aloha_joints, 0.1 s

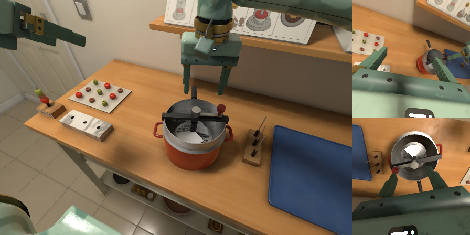R joints 118 -10 -98 63 -100 109 -164, 459 104 1146, -1 0 -100, -34 94 1, 71. L joints -1 68 58 134 -124 111 -5, 371 404 1245, 77 -22 -60, -11 -97 21, 110. Torso joints 356. Base. Camera 133 33 1392, 63 27 -73, 40 -92 0
[-0.012, 1.185, 1.015, 2.335, -2.169, 1.929, -0.096, 1.00, 2.059, -0.169, -1.716, 1.092, -1.743, 1.904, -2.866, 0.64, 0.356, 0.000, 0.000, 0.000]

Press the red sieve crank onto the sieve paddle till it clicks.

[-0.012, 1.185, 1.015, 2.334, -2.169, 1.930, -0.096, 1.00, 2.151, -0.105, -1.692, 1.154, -1.707, 1.975, -2.894, 0.73, 0.356, 0.000, 0.000, 0.000]
